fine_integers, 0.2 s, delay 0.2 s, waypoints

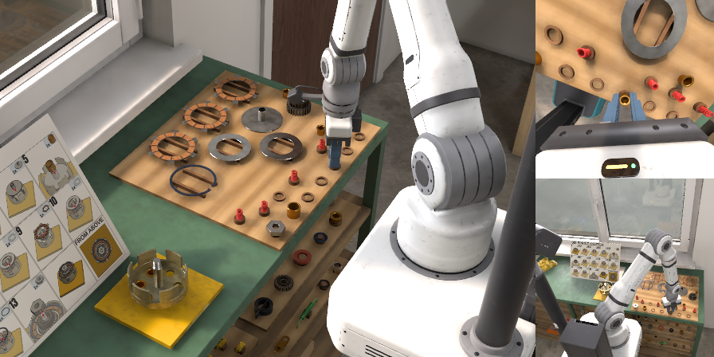R 375 -257 33, 0 1 -100, 49 -87 -1, 18. Base. Camera -191 1011 1192, 37 -65 -66, -86 -51 2
37466,-25725,3302,-30261,-7958,-56,1775,0,0,0

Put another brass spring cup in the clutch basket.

37448,-25770,3845,-30315,-7962,-107,1079,1,-4,4
